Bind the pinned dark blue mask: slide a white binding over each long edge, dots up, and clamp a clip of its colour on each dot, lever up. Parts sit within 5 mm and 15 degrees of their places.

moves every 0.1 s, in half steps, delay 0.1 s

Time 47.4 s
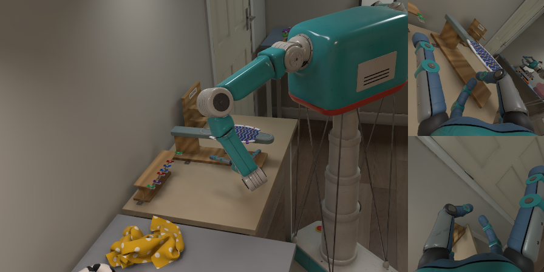C528 R587682783424509564507600495018t500484623i596500608m500516623r408500612e684637770 L499713611463512592505401514003t500510620i592500612m500493618r406500611e493641574

L392506485494442502500i503500497r498500498e492494510
L392506489494442500500i503500497e488492516
L394508494496444500500i503500497r498500498
L396510498496446502500
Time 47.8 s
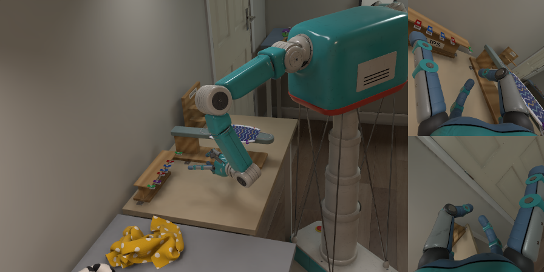C528 R587682783424509564507600495018t500484623i596500608m500516623r408500612e684637770 L472716608425514564498402519018t500516623i593500611m500485623r406500611e491639576

L404510502496452500500i503500497r497500497
L420508506496460500500i503500497
L442506507496470500500i503500497
L464506505498480500500r498500498
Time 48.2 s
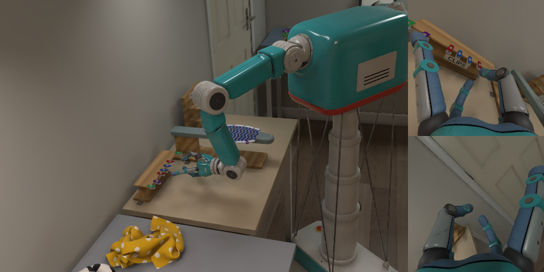C528 R587682783424509564507600495018t500484623i596500608m500516623r408500612e684637770 L455718608410515541493402519019t500516623i593500611m500484623r406500610e489639579

L480502504500490500500
hold
hold
hold
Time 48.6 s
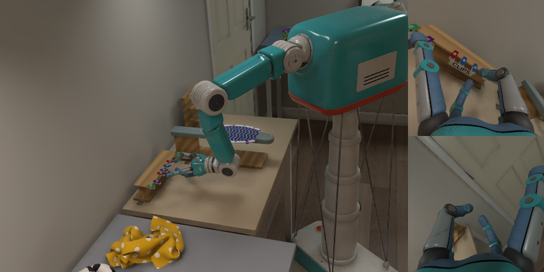C528 R587682783424509564507600495018t500484623i596500608m500516623r408500612e684637770 L451719609407515535491402519019t500516623i593500611m500484623r406500611e488640580

Lr498500498
L500500498
L492504502
L484508506498498500500
L478508507r498500498
L476506507500500500500
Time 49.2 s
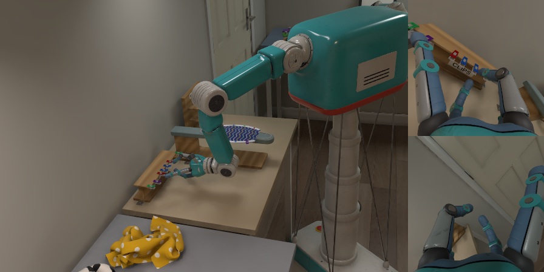C528 R587682783424509564507600495018t500484623i596500608m500516623r408500612e684637770 L448720610407516534491403520019t500516623i593500611m500484623r407500612e488641581

L480502506
L488500504t500497500i503500497m500504500r496500496
L494500502t500496500m500505500r496500496
hold
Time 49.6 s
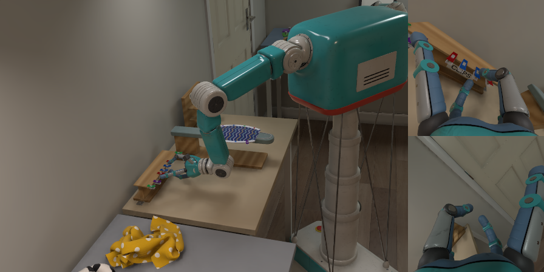C528 R587682783424509564507600495018t500484623i596500608m500516623r408500612e684637770 L445721611407515534491402520016t500515623i593500611m500485623r408500612e488642582

L498498500t500496500i503500497m500505500
Lt500496500m500505500
Lt500498500m500505500
Lt500500499m500502499
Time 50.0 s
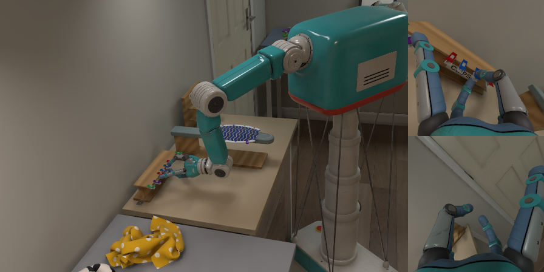C528 R587682783424509564507600495018t500484623i596500608m500516623r408500612e684637770 L444721611407515534491402520008t500511623i593500612m500490624r408500612e488642582

Lt500491495i502500498m500515491r497500498
Lt500481488i499500500m500526480r499500500
L502496498t500475482i497500502m500533470r503500502
L506496498i496500503m500532471r506500504
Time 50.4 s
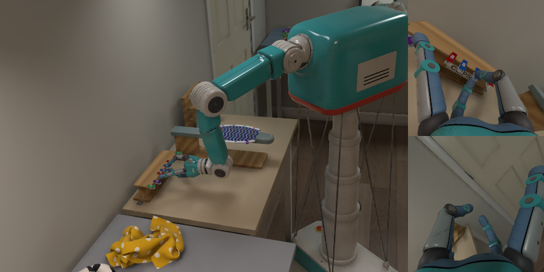C528 R587682783424509564507600495018t500484623i596500608m500516623r408500612e684637770 L444721611407516534491402520003t500509622i591500613m500493622r407500611e488641582

L510498496i497500502m500529475r506500504
L518498492m500528476r503500502
L526498491i499500500
L534496491500504500500r499500499
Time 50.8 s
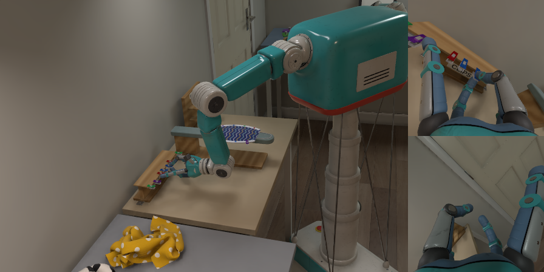C528 R587682783424509564507600495018t500484623i596500608m500516623r408500612e684637770 L448721609407516534491402520000t500508621i583500619m500495621r417500619e489642581

L540494491500510500500
L548492493502522500500
L556488499504534500500
L562484503504546498500
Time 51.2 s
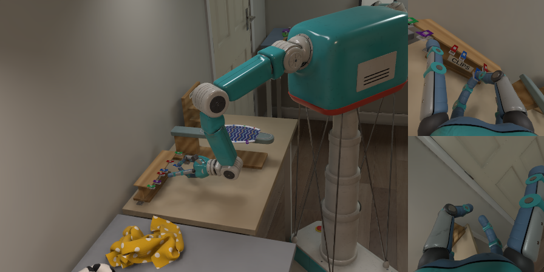C528 R587682783424509564507600495018t500484623i596500608m500516623r408500612e684637770 L457720609412515545493402520000t500508621i581500620m500495621r419500620e490641578

L564482505504554498500e500486494
L566484506504556500500
L566484510504558500500
L568484510504558498500
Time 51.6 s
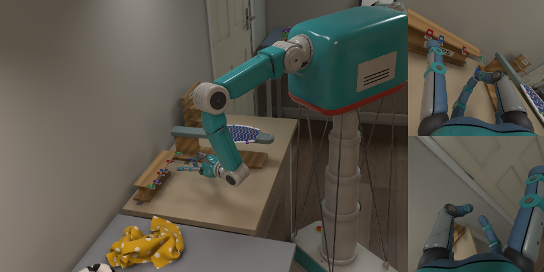C528 R587682783424509564507600495018t500484623i596500608m500516623r408500612e684637770 L472717611437514576500402519000t500508621i581500620m500495621r419500620e490638577

L568486510504558498500
L568486510504558500500m500528477
L568486512504560500500
L568488514504558498500
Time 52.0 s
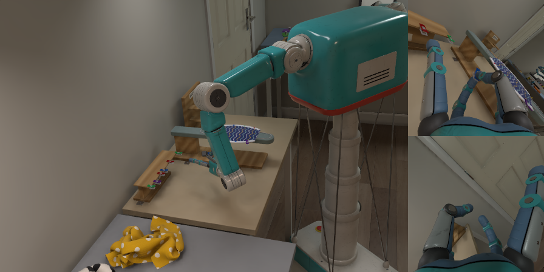C528 R587682783424509564507600495018t500484623i596500608m500516623r408500612e684637770 L487714613475512596507401514000t500508621i581500620m500495621r419500620e490637577

L566490518504554498500
L556492517504548498500
L542496517504538500500
L528498517502524500500
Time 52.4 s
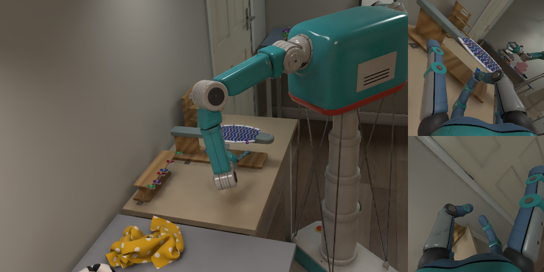C528 R587682783424509564507600495018t500484623i596500608m500516623r408500612e684637770 L501712617513509599510401508000t500508621i581500620m500495621r419500620e489637579

L516498514500514500500
hold
hold
hold
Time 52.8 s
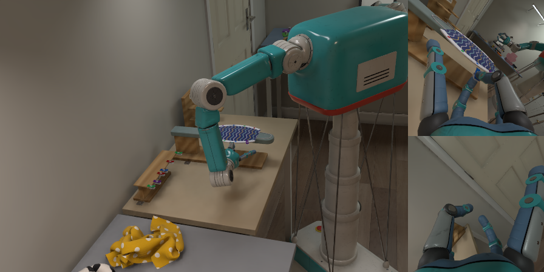C528 R587682783424509564507600495018t500484623i596500608m500516623r408500612e684637770 L504712619522509597511401507000t500508621i581500620m500495621r419500620e488636580

L500498502
L502498504t500477482m500527477
L502498508
L502498510
L502498510
